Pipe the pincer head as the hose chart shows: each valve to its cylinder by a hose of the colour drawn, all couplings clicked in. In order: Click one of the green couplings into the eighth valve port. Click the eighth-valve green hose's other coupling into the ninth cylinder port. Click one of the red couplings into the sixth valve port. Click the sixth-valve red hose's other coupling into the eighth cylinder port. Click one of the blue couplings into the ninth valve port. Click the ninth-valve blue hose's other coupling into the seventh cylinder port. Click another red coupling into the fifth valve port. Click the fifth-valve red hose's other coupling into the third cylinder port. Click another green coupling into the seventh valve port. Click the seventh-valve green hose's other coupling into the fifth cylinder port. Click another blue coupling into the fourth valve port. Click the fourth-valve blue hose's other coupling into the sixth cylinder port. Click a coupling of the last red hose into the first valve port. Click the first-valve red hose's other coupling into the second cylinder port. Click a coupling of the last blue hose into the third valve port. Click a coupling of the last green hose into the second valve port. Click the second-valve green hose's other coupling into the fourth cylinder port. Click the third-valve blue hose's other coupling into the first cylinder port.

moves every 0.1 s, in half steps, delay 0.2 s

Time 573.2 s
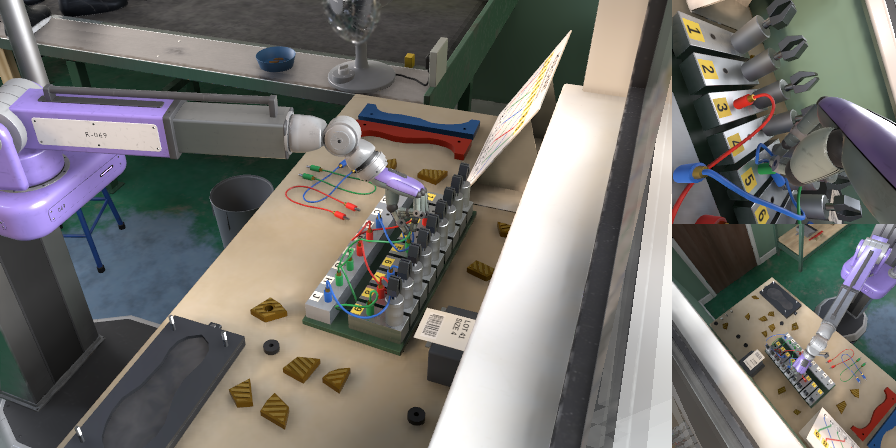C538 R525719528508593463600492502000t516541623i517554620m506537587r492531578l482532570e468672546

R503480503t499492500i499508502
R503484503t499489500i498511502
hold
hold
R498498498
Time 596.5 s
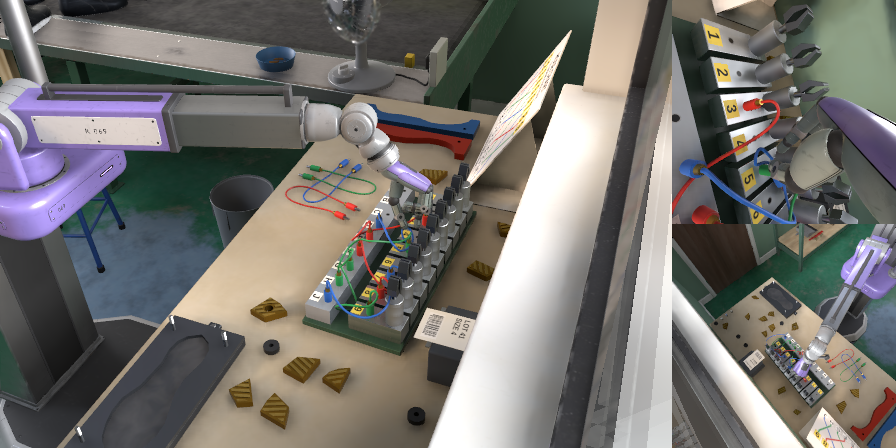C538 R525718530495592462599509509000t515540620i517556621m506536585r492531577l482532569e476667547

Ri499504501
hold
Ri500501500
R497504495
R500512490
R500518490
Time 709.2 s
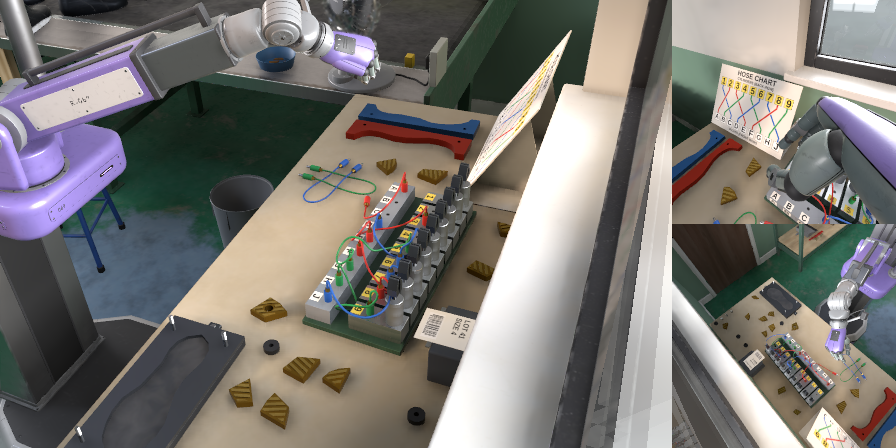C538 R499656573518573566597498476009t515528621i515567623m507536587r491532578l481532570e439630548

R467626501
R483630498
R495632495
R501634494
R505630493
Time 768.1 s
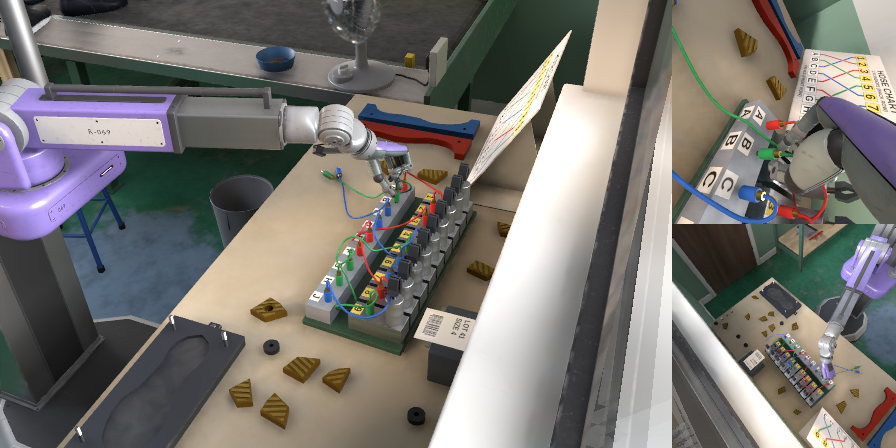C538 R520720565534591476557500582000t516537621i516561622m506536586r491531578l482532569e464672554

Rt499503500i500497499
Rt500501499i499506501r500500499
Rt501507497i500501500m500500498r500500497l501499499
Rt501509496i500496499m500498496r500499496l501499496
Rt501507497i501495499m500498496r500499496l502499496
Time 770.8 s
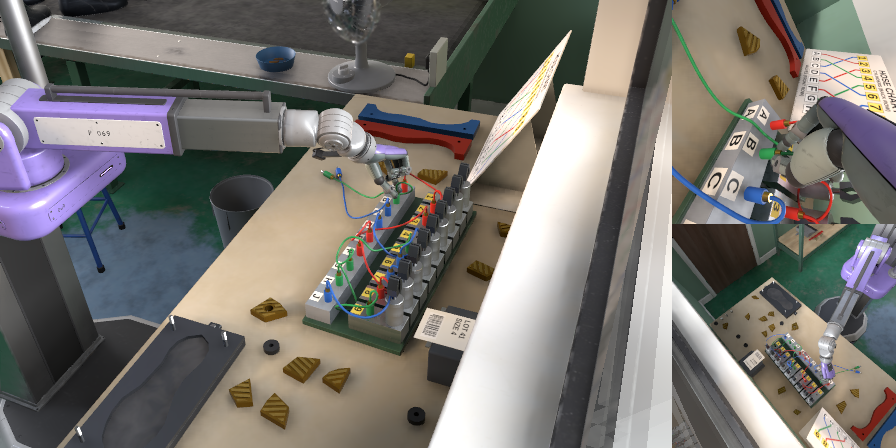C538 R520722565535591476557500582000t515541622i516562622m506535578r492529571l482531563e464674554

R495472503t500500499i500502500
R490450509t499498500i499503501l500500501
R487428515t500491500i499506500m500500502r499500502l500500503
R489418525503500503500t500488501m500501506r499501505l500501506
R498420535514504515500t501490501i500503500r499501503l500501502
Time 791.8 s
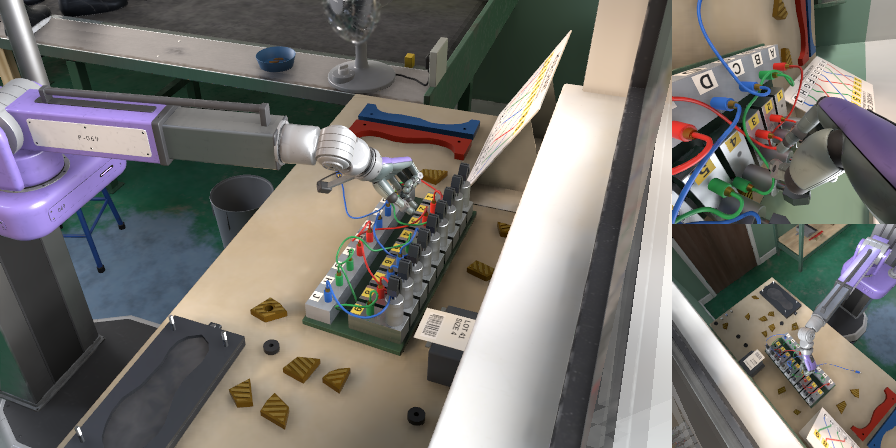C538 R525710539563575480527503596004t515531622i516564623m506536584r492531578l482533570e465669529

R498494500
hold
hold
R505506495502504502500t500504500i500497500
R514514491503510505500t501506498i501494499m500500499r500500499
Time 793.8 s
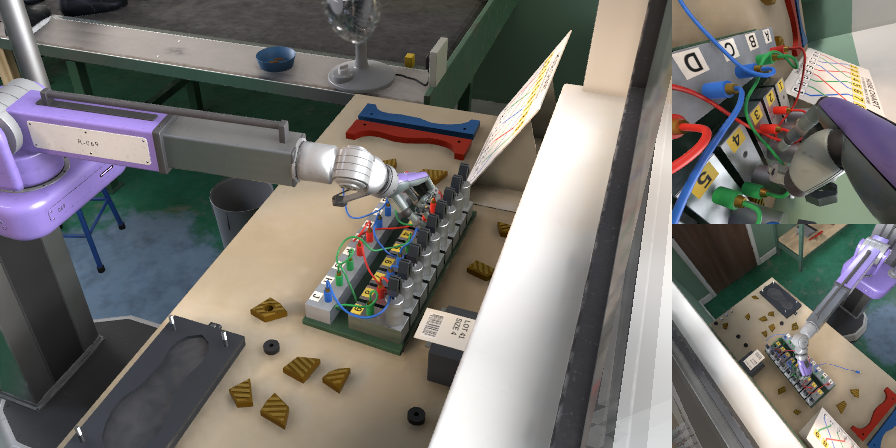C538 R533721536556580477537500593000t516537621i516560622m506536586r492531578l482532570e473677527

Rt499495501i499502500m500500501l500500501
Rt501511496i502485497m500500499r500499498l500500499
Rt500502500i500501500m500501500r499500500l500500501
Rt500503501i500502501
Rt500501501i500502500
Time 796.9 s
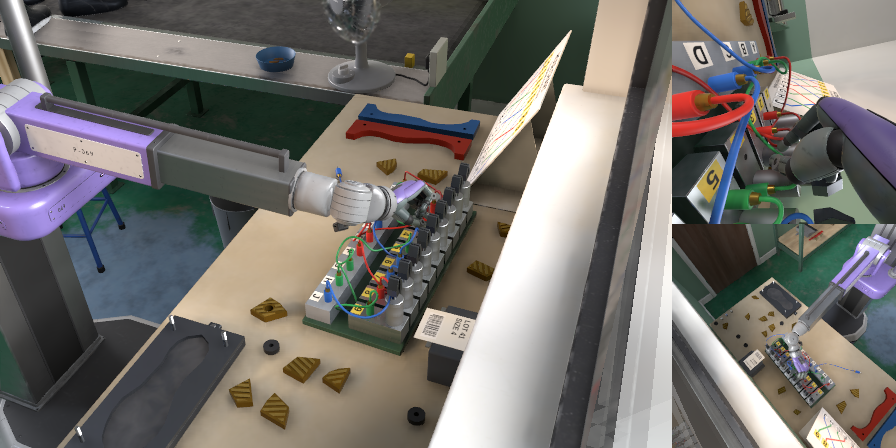C538 R533721535567575504525473593000t516542623i516563622m506537587r491532578l481532571e472685515

Rt499502499i501497499
Ri499504501
Rt499501499i499505501
R498494498498500500500
R496486499495502503500i500499500
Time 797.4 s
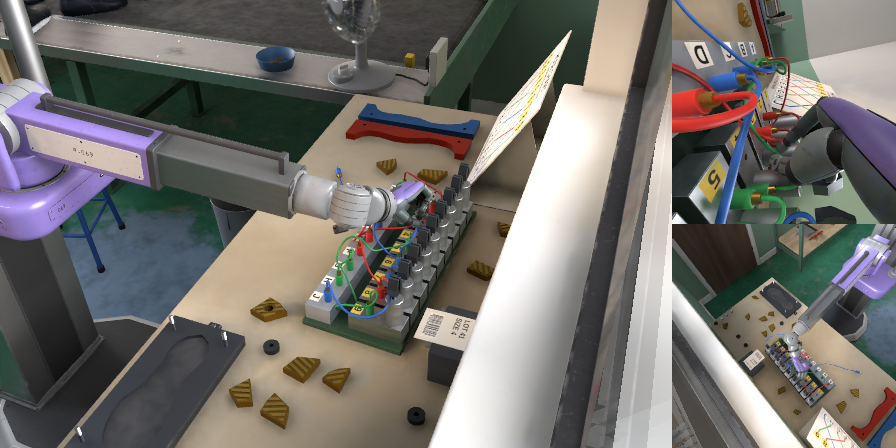C538 R533721535566575504525473593000t516541623i516563622m506537587r491532578l481532571e472686514

R494478501489506507500i501496499
R493470504483508508500t499501499i501495499
R489460507479510509500
R486454511476510512500t499500500i499503501
R481448517478510511500
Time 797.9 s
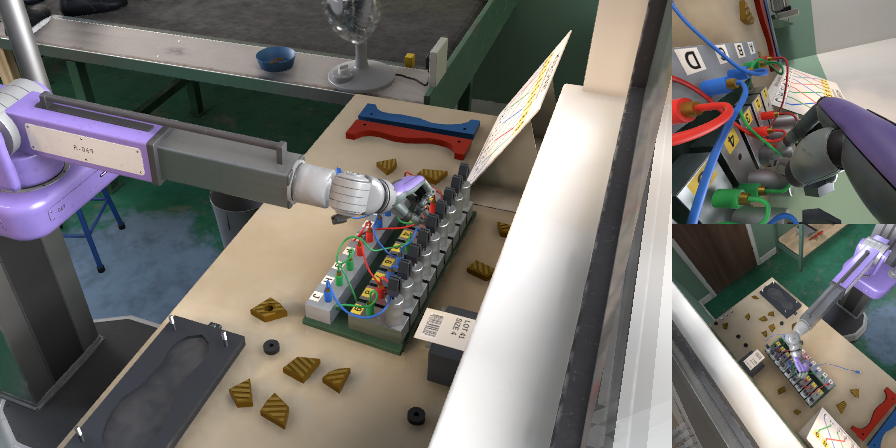C538 R533717535563577494530483594000t516541622i516560622m506537587r491532578l481532571e471677519

R474444522481510508500
R467444526487508505500i500498500
R465452526t499500499i501496499
R472468521i501495499
R484484510
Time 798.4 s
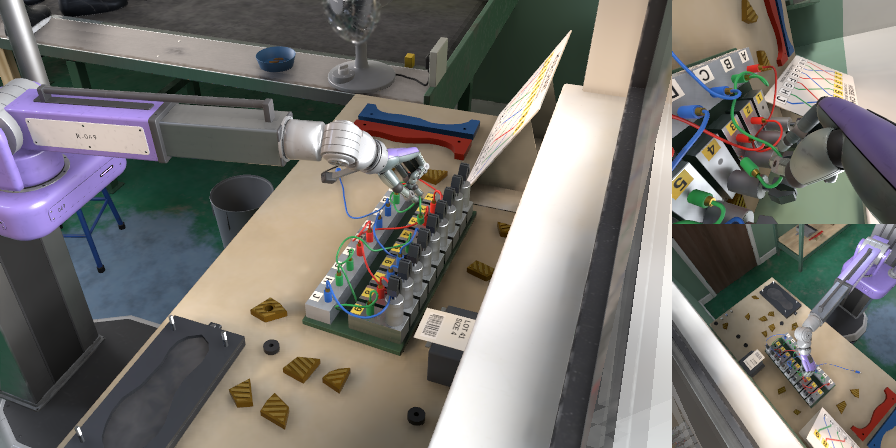C538 R527704540556580477538500593000t516540623i516562622m506537587r491532578l481532571e465662531

Rt499500500i499504501
R498498498t499499500i499504501
hold
Ri501497500
Rt499500500i501496499
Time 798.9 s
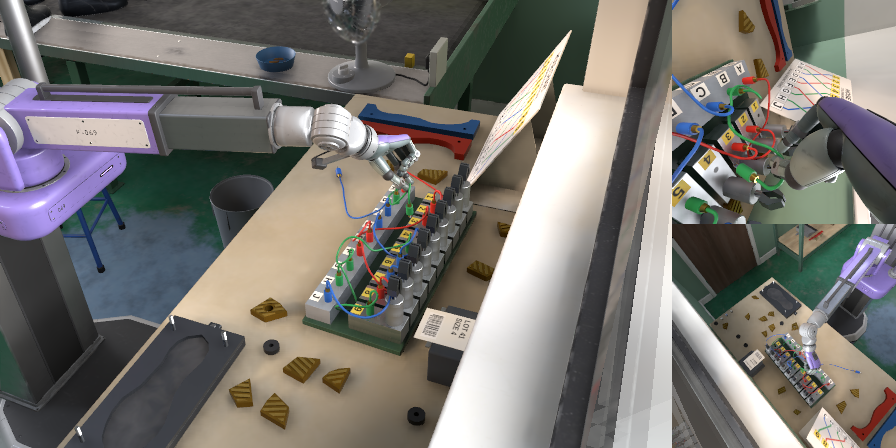C538 R524702542556580477538500593000t516539622i516563622m506536587r491532578l481532571e464661532

Ri501495499
hold
Ri499504501
Ri499504501
Ri499500500
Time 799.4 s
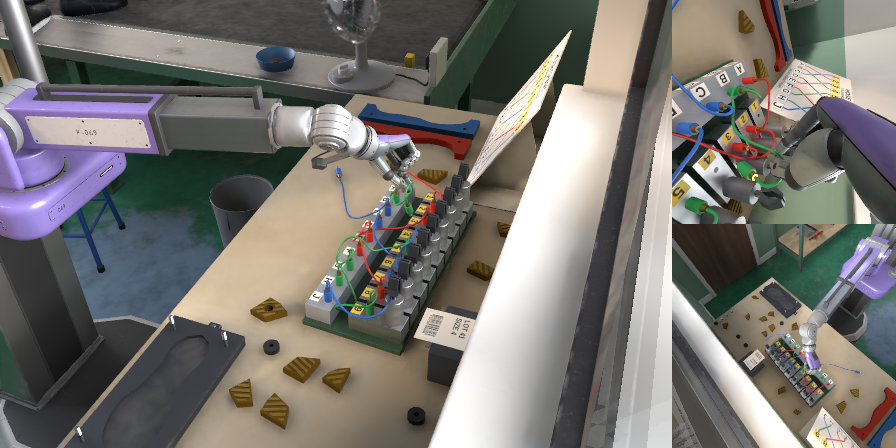C538 R524702542556580477538500593000t516538622i517558621m506536587r491532578l481532571e464661532

Ri500496499
hold
Ri500496499
Ri500499500
hold
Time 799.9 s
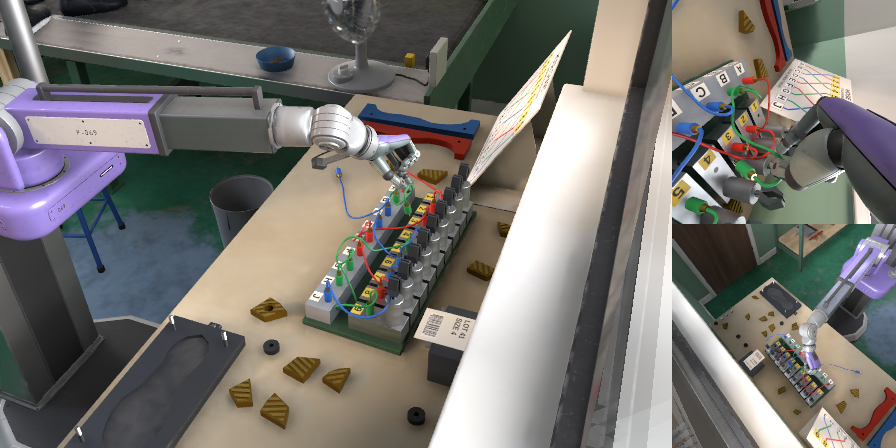C538 R524702542556580477538500593000t516538622i516557621m506536587r491532578l481532571e464661532

Ri500498500
Ri501496499
Ri501496499
Ri501496499
Ri500497499
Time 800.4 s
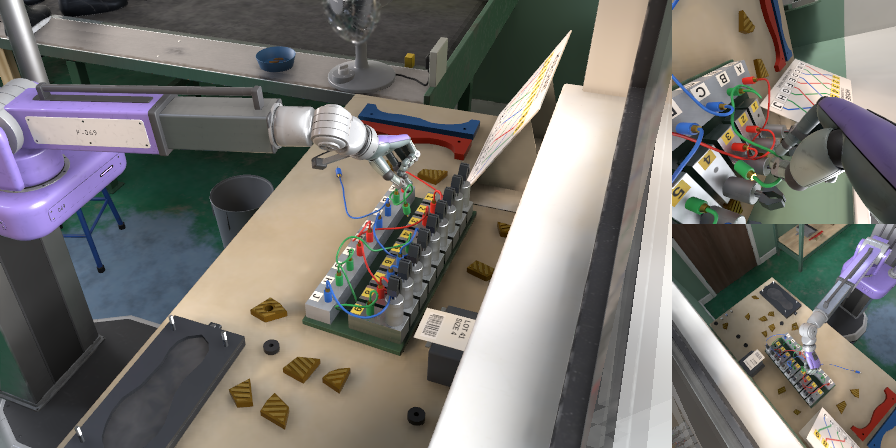C538 R524702542556580477538500593000t516538622i517553620m506536587r491532578l481532571e464661532

Ri500497499
Rt501516494i502487495m500499498r500499498l501500499
R496496501t504533482i506472484m500498496r501499496l502499497
R489484505501500504500t508545467i510460469m500498496l502499496
R477466509504500509500t509545467i510461468m500498496r500499496l502499496
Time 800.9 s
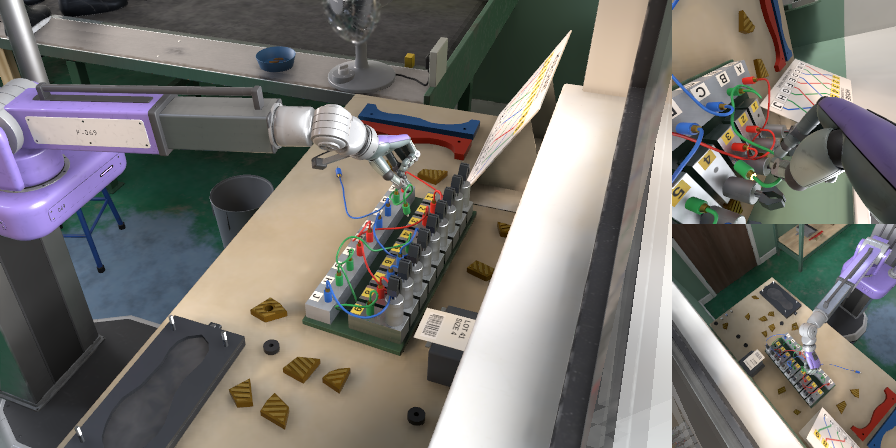C538 R524702542556580477538500593000t515540622i518549619m506536586r491531578l482532570e464661532

R457454518509504521500t509545467i509463469m501498496r500499496l502499496
R438452526513508530500t511545467m501498496r500499496l501499496
R424464534517512539500t511546467m501498496r500499496l501499496
R418480537522516544500m500498496r500499496l501500496
R416496538525518546500m500498496r500499496
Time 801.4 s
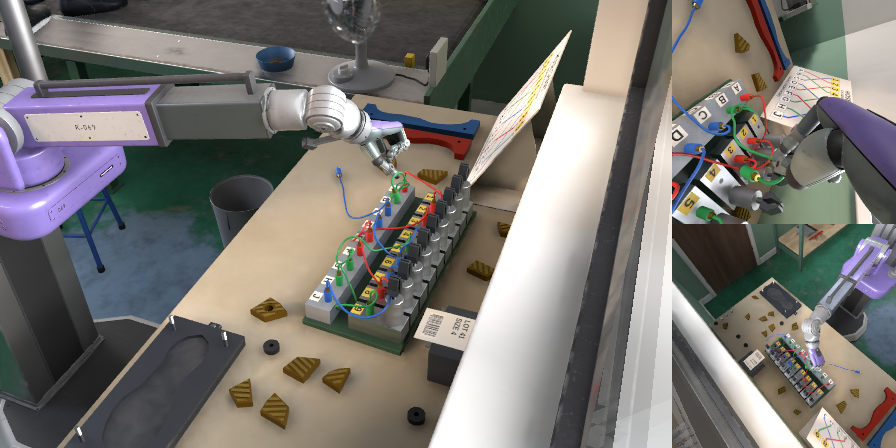C538 R514694547542589481541500591000t512541621i519545618m506536583r492530572l483530563e460650535

R416508536525520546500i509464469m500498496r500499496l501500498
R417522533527520545500t503501501i499508503r500500497l500501500
R421532530529520545500t503500501m501498498r500501501l500501505
R424548526530522542500m501498500r499502505l499502508
R427560521532522540500t501509496i501497498
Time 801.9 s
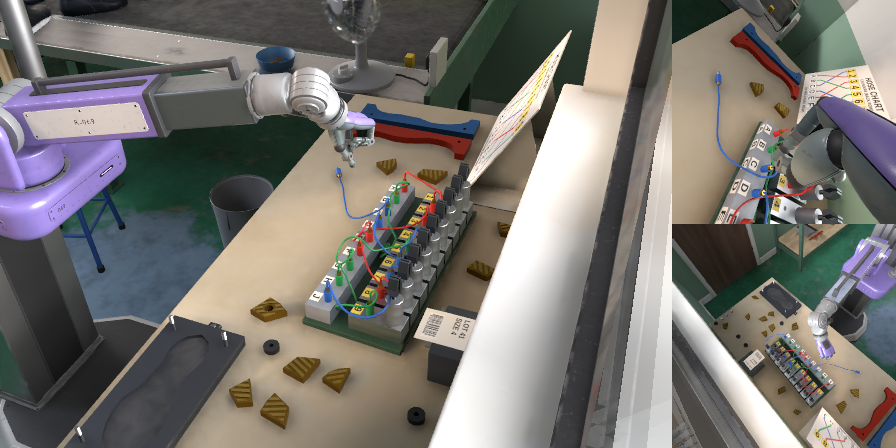C538 R493696556504600498556500583000t513540622i518548619m506536582r492529568l483530559e453650537

R436568515528520535500t502516493i503488495m500499496r500499496l501500497
R448568508522518526500t500507498i501497499m500498496r500499496l502500496
R462558505517514519500i499498499m500499496r500499496l501500496
R474544502511510514500i497499499m500499496r500500497l501500500
R485526499506506507500m500498497r500500498l500500502
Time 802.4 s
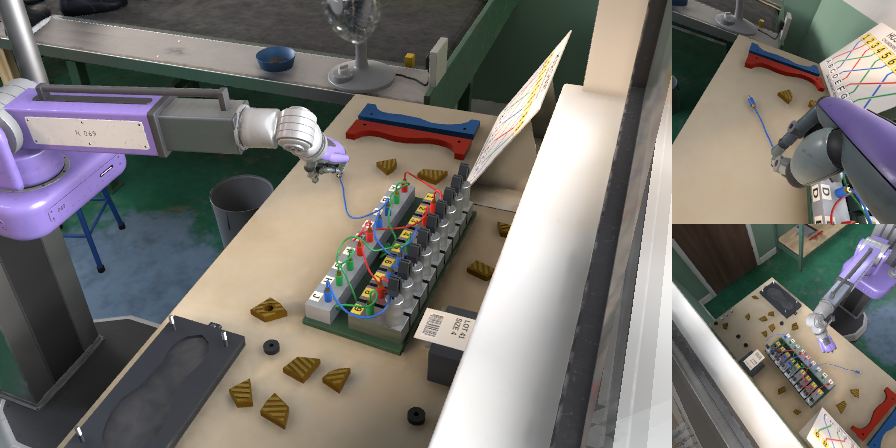C538 R476711561477595522569500572000t515541622i521551620m506536581r492529570l483531561e446667534

Rr500500499
R496500499t500505498
R498498498500500500500t499500500i498507502m500501507r499502508l499502509
Rt499501500i497515503r499502508
Ri497513503
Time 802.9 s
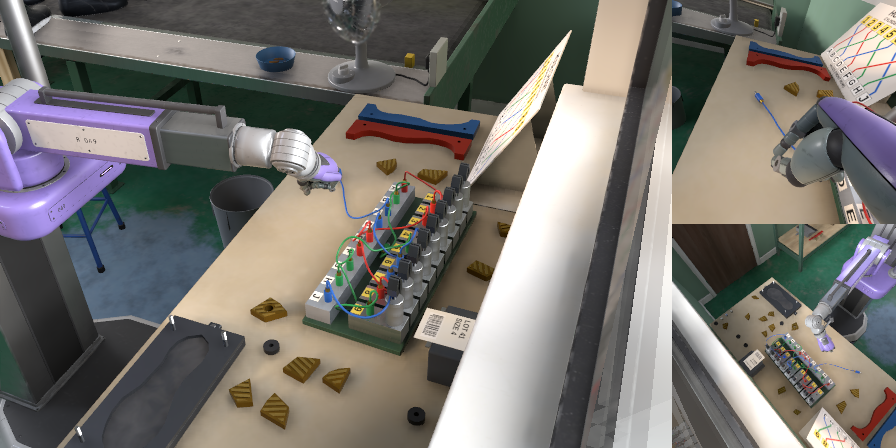C538 R474716562474593527572500570000t514541622i519552620m506535580r492529570l483531562e445671533

hold
hold
Rt499503499i500498500
Ri500496499
Ri500495499
Ri500498500
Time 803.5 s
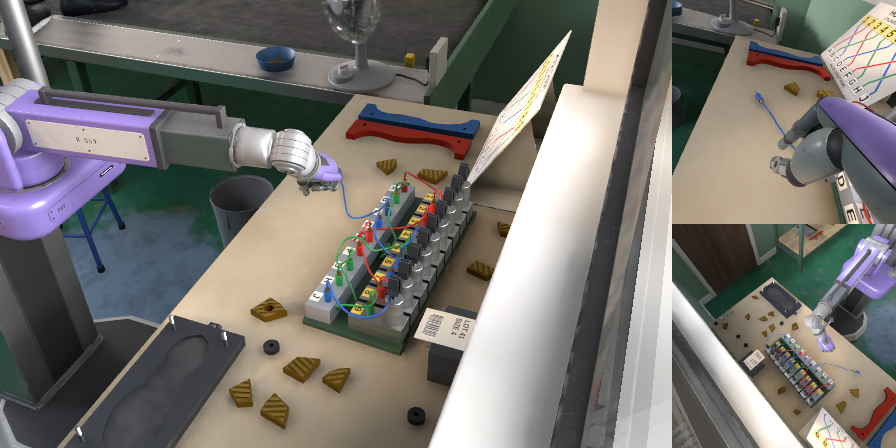C538 R474716562474593527572500569000t515540623i516564623m506536584r491531578l482533570e445671533

Ri500502500
hold
Ri500499500
Ri500496499
Rt498501499i500495499
hold
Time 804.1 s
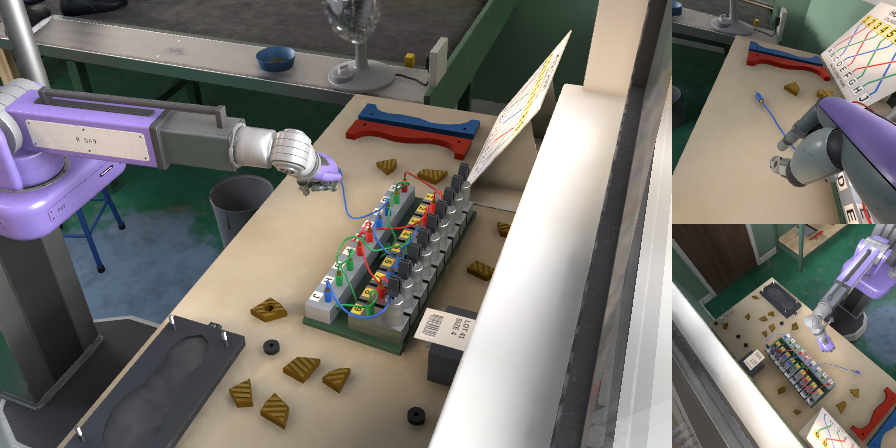C538 R474716562474593527572500570000t515540623i516563622m506536584r491531578l482533570e445671533

Rt499501499i500503501
Rt499501499i500502500
Ri500499500
hold
Rt499500500i499503501
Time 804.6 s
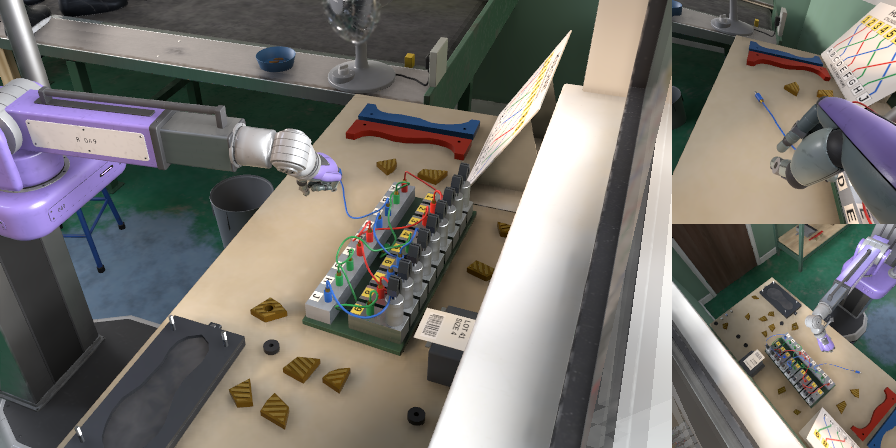C538 R474716562474593527572500570000t514539622i516560622m506536585r491531578l482533570e445671533

Ri500501500
Rt499498500i500499500
R506482499497498495500t499494499i500501500
R518458496489492488500t499491499i499504501
R535442490481486480500t500491500i499507501
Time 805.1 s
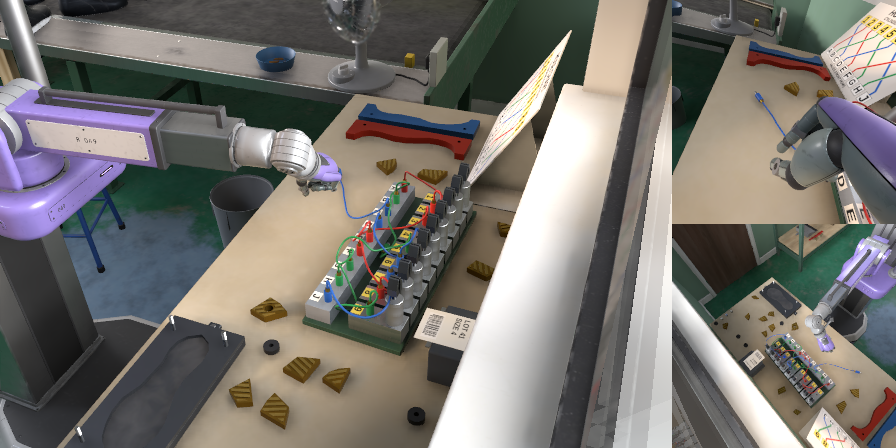C538 R475714561476594525571500570000t514535622i516561622m506536586r491531578l482533570e445670533

R552440484475480471500
R565448477471478464500t501497500
R573460471468476460500i500501500
R578472464470476458500
R581482461472476457500t501500500
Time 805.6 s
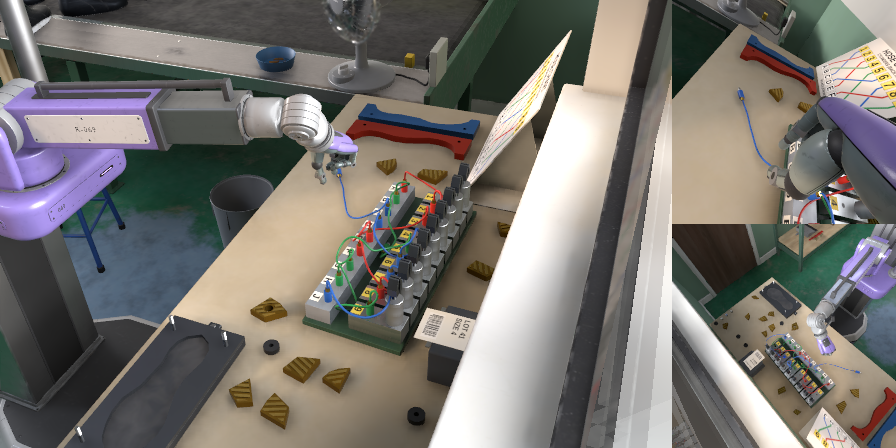C538 R489703556497600502559500581009t514528622i515567623m506536587r491531578l482533570e452656536

R581490459474480457500
R577500458478482458500
R565506461482484465500
R552506468486488473500
R534504478492494481500
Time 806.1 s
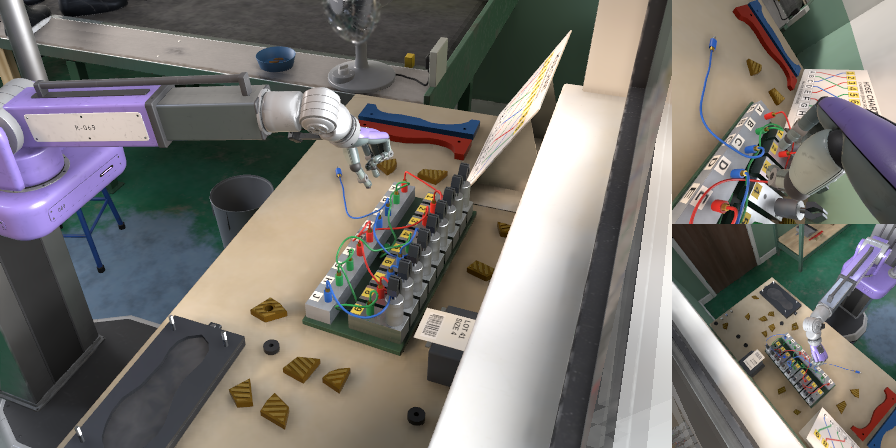C538 R510701546532594484544500590009t515528622i515567623m506536587r491531578l482533570e461655533

R514502489
R501500496499500496500
hold
hold
R503506495504518509500t500502500
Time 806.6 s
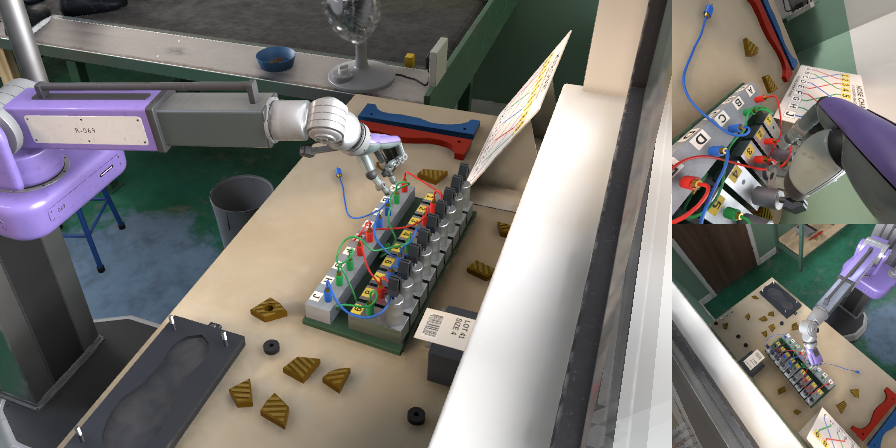C538 R515702543540590482541500591009t515528622i515567623m506536587r491531578l482533570e462657531

R508514488507538521500t500505500i500497500
R511522485508550525500
R511528483506552525500
R511536483506550525500t500500499i500499500
R511542483508550525500t501508498i501492499m500500499r500500499l501500500
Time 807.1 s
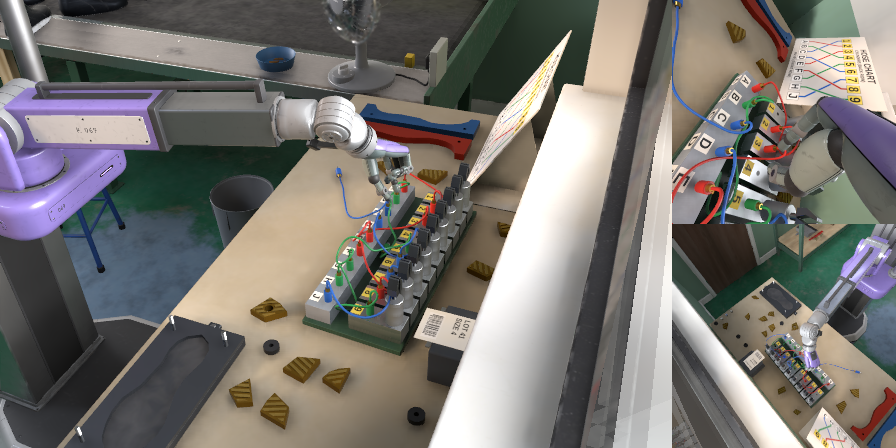C538 R517707540519596477566505575003t515532622i515564623m506536587r491531578l482533570e467658534

R511550483508550525500t500501500i500499500m500500501r501500500l501500501
R509554484508546525500t500504499i501494499m500500499r500500499
R506536488504530516500t500497501i500502500m500500501r500499500l500500501
Rt500497501r500500499
hold
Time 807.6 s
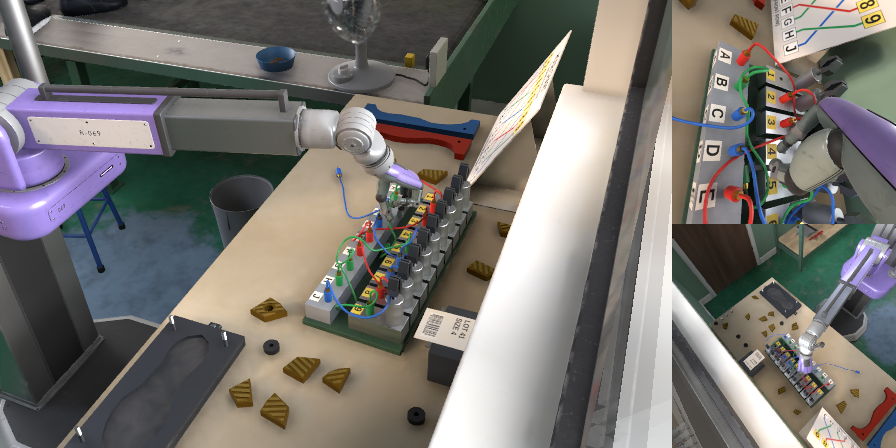C538 R519719537491598482587517545000t515536621i516559622m506536586r491531578l482532570e476665535

hold
hold
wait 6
R503512497507506515500t500501500i499505501
R507526496512510526500i500502501
R505532495513512528500i500501500
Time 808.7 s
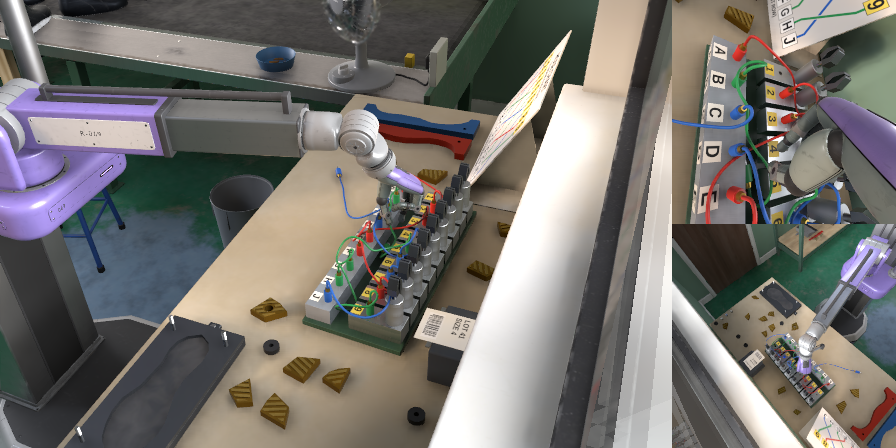C538 R519720537487598483588519544001t515533622i516563622m506536587r492532578l482532570e477666535

R497528495508508519500i500497500
R493524495506504509500t500504499m500500499
R491520498503502503500t501516494i502486497m500499497r500499497l501500498
R491518498t500499500i500503500m500501500r500499500l500500501
R493516497i499504501m500500501r500500501
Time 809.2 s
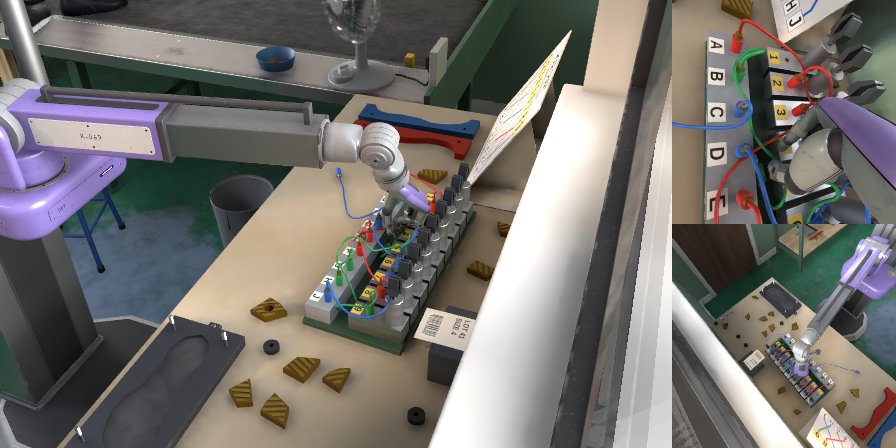C538 R519726536473596491587529540000t515536622i516560622m506536587r492532578l482532570e485671531

Rt499495502i499505501r500500501
Rt500497501i499507501
R500498498i499508501
Rt500499500
Ri498510502
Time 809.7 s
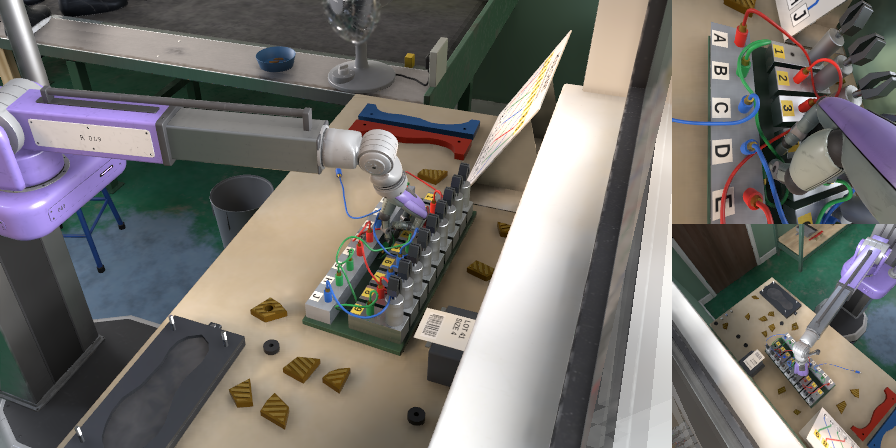C538 R518729536472596491587529540000t515535622i517556621m506536587r492531578l481532571e484672531

Ri498510502
Ri498511502
hold
Ri498512501
hold
Ri498511501
Ri498510502
Ri498507502
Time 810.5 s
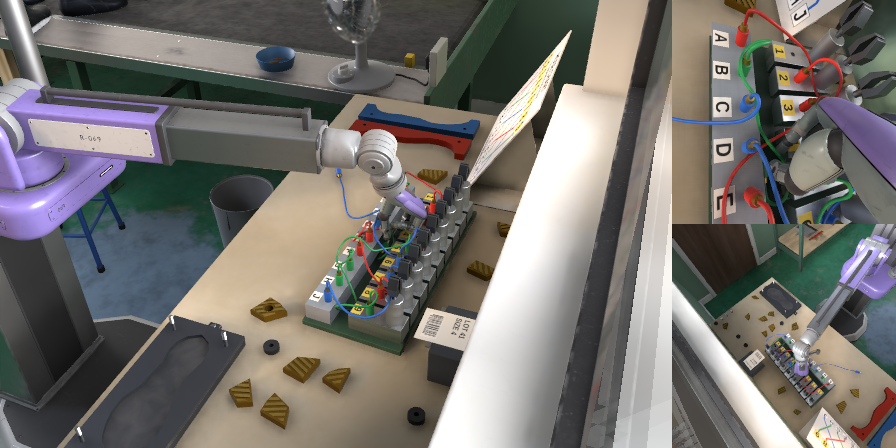C538 R517729536472596491587529540000t515534622i517557620m506536587r492531578l481532571e484673531

Ri499505501
Ri499504501
Ri499503501
Ri499502501
Ri499500500
Ri500499500
Ri500499500
Ri500498500
hold
Ri500498499
Ri499504501
Rt501516494i500499500m500500498r500500498l501500499
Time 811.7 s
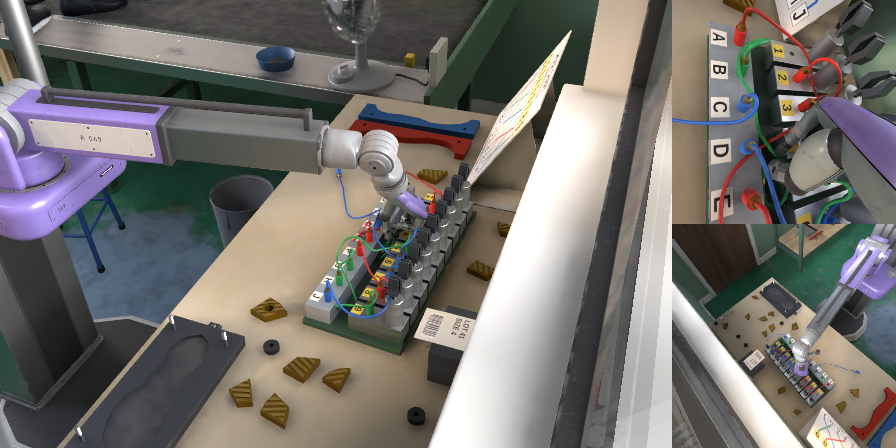C538 R518729536472596491587529540000t515534622i517553620m506536587r492531578l481532571e484673531

Rt504532483i503482492m500498496r500499496l502499496
Rt506537477i506473485m500498496
Rt504531484i504476489m500498496r500499496l502500496
Rt503522491i502485494m501498496r500499496l502500496
Rt502514496i501493498m501498496r500499496l501499496
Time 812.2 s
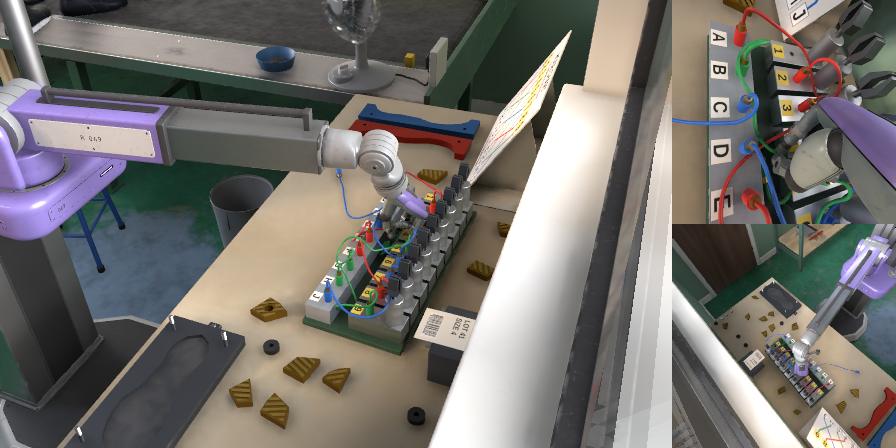C538 R518729536472596491587529540000t515543619i518553620m506535584r492530575l483531566e484673531

Rt501513497i501494498m501498496r500499496l501499496
Rt501508499i500498499r500499496l501499496
R494496501t501507500i500499500m500498496r500499496
R492496502t501512496i501494498m500498496l500501499
Rt503521491i503485495r500500497
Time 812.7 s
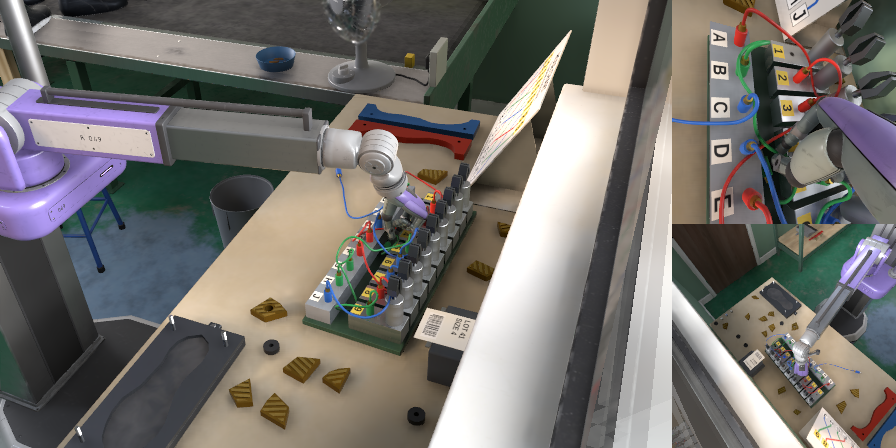C538 R518729536472596491587529540000t515542622i517556621m506536584r492529569l484530560e484672532

Rt503524488i504480492r500500497l500501500
Rt502524488i503480492m501498496r500500497l500500499
Rt502526487i503478491m501498496r500500496l500500498
Rt503527486i504478490
Rt503528485i504477489m500499496
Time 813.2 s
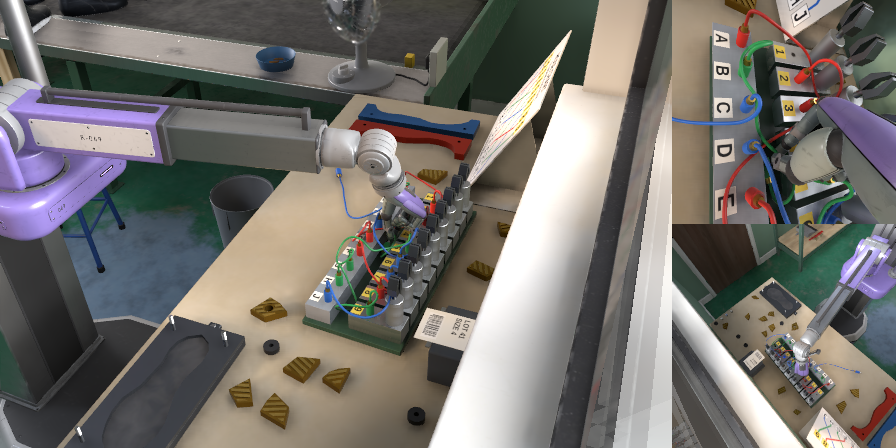C538 R517729537472596491587529540000t516544622i517554621m506537582r492529566l483531558e484672532

Rt503529484i504476488r500500498l501500500
Rt503530484i504475488
Rt504531483i505473487m500499496
R498492498t504531482i505472486
R500484498500498498500t504532481i505471485m501499496
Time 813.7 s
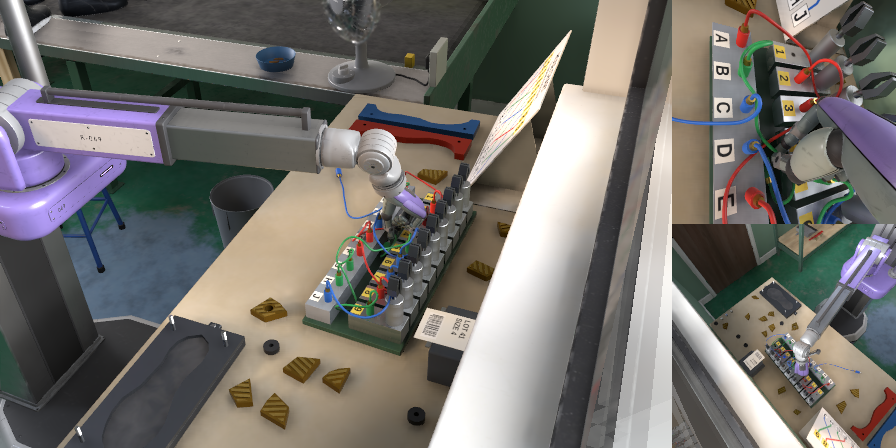C538 R517729537472596491587529540000t516546622i517555621m506537581r492529564l483531557e484672532

R500474498501494494500t505533480i506470484m501499496
R497466497499490488500i506469484m501499496
R495458495500488482500t505534479i506468483m500499496
R495454495499486480500t505535478i506468482
R497466497501490485500t505535477i507467481m500499496
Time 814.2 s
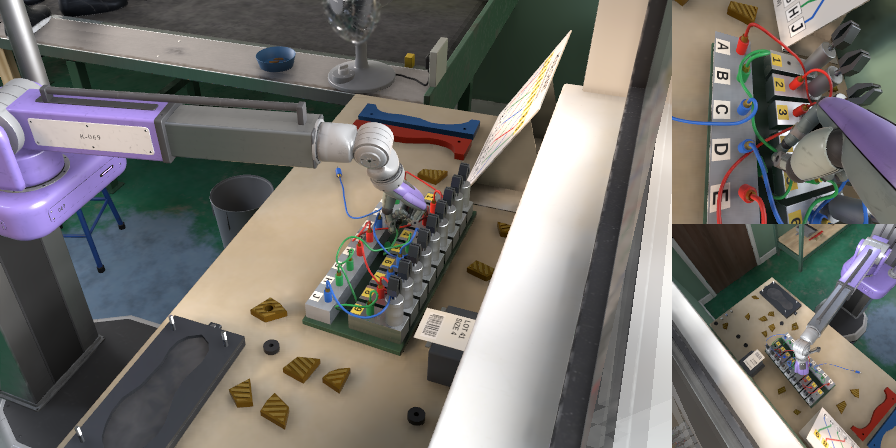C538 R517723536480597489586523545000t516546622i517555621m506537579r492529564l483531557e480668531

Rt505536476i507466480
Rt506537475i507465480
Ri507465479m501498497
Rt507538474i508464479
Rt507539473i508463478
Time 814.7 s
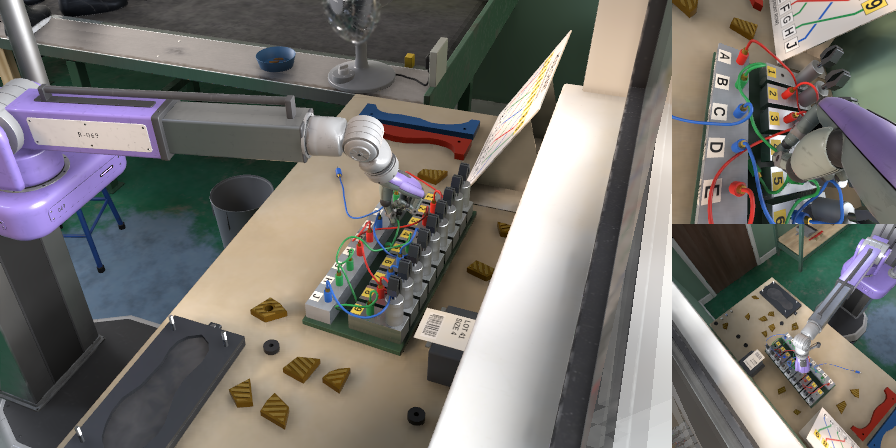C538 R518719536487598489585517549000t516546622i517555621m506537577r492529564l483531557e478665530

Rt507539472i508462477
Rt507540471i509461476
Rt507540470i509461475
R498494498t507541469i509460474
R503480493502496498500i509459473
